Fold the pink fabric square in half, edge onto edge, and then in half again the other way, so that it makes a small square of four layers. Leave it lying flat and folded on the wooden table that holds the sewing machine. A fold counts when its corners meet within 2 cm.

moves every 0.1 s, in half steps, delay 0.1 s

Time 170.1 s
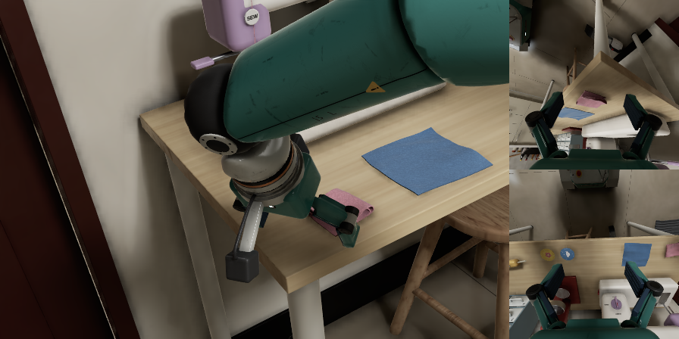C533 R597559416500600500413500452096e659503380 L500609377521589541411500546096e544530316

done
